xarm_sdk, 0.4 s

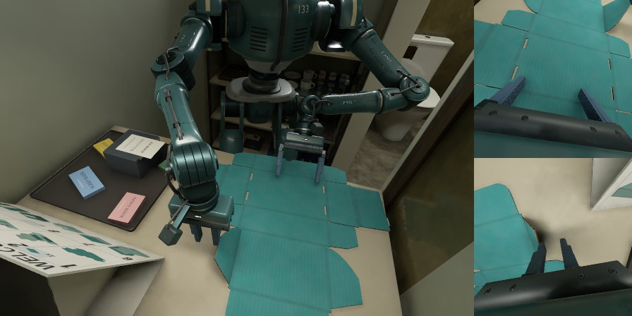R 644 -222 63, 2 6 -100, -29 -96 -6, 29. L 430 39 18, 66 -19 -73, -28 -96 0, 105. Base. Camera 913 -196 529, -74 8 -67, 7 100 4
right.set_servo_cartesian([644.1, -221.8, 62.8, -176.6, -0.2, -16.8])
right.set_gripper_position(222)
left.set_servo_cartesian([429.8, 39.5, 18.1, 180.0, -43.3, -16.1])
left.set_gripper_position(813)
base.move(0.0, 0.0, 0.0)

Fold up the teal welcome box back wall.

right.set_servo_cartesian([650.6, -194.7, 85.6, -178.5, -0.2, -16.6])
right.set_gripper_position(569)
left.set_servo_cartesian([428.7, 39.9, 3.5, 179.9, -41.4, -17.3])
left.set_gripper_position(814)
base.move(0.0, 0.1, 0.0)
